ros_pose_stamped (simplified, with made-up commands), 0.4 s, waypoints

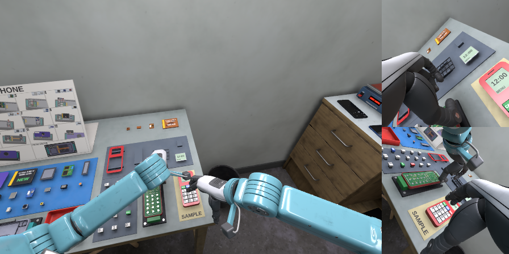R 348 51 908, -11 14 -98, 57 82 6, 96, tips 15 -12 123, 21 106 124, 4 106 125. L 440 217 865, 5 3 -100, -89 -44 -5, 24, tips 16 -20 106, 16 -75 107, 6 -43 74. Base. Camera 119 22 1455, 68 19 -71, 27 -96 0
right_pose: {position: {x: 0.3482, y: 0.0508, z: 0.9080}, orientation: {x: -0.298, y: -0.950, z: -0.052, w: 0.074}}
right_gripper: {position: 0.0960}
right_thumb: {thumb_x: 0.0150, thumb_y: -0.0120, thumb_z: 0.1231}
right_index: {index_x: 0.0212, index_y: 0.1056, index_z: 0.1242}
right_middle: {middle_x: 0.0040, middle_y: 0.1063, middle_z: 0.1253}
left_pose: {position: {x: 0.4399, y: 0.2175, z: 0.8655}, orientation: {x: -0.850, y: 0.526, z: -0.012, w: 0.024}}
left_gripper: {position: 0.0236}
left_thumb: {thumb_x: 0.0164, thumb_y: -0.0203, thumb_z: 0.1063}
left_index: {index_x: 0.0164, index_y: -0.0747, index_z: 0.1071}
left_middle: {middle_x: 0.0063, middle_y: -0.0430, middle_z: 0.0739}
base: {forward: 0.0000, left: 0.0000, turn_left: 0.000}

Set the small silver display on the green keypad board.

right_pose: {position: {x: 0.3482, y: 0.0508, z: 0.9079}, orientation: {x: -0.298, y: -0.950, z: -0.052, w: 0.074}}
left_pose: {position: {x: 0.5334, y: 0.1844, z: 0.8537}, orientation: {x: -0.851, y: 0.526, z: -0.007, w: 0.008}}
left_gripper: {position: 0.0223}
left_thumb: {thumb_x: 0.0164, thumb_y: -0.0205, thumb_z: 0.1072}
left_index: {index_x: 0.0165, index_y: -0.0729, index_z: 0.1071}
left_middle: {middle_x: 0.0063, middle_y: -0.0435, middle_z: 0.0745}
base: {forward: 0.0001, left: 0.0000, turn_left: 0.000}
